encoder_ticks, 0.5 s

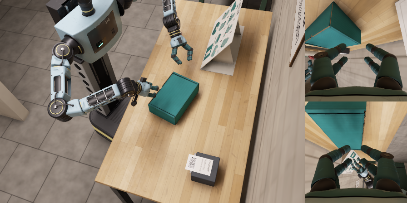R joints 64 55 -63 113 97 -65 -129, 459 -78 987, 10 64 -77, -99 3 -10, 22, tips 19 -20 130, 19 18 130, -19 19 129, -19 -18 129. L joints 60 81 -76 133 50 -38 -55, 480 190 951, 63 -41 -66, 53 85 -1, 44, tips 18 30 131, 19 -30 131, -19 -30 131, -19 30 131. Torso joints 688. Base. Camera 1019 -665 2119, -38 39 -84, 81 58 -10
2773,2671,1330,3338,3154,1311,576,22,19,-20,130,19,18,130,-19,19,129,-19,-18,129,2727,2966,1188,3566,2620,1618,1423,44,18,30,131,19,-30,131,-19,-30,131,-19,30,131,688,0,0,2048

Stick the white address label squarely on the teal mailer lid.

2770,2674,1332,3333,3160,1312,567,32,19,-24,131,19,24,131,-19,24,131,-19,-24,131,2728,2958,1189,3563,2617,1610,1426,44,18,30,131,19,-30,131,-19,-30,131,-19,30,131,688,13,-43,2107
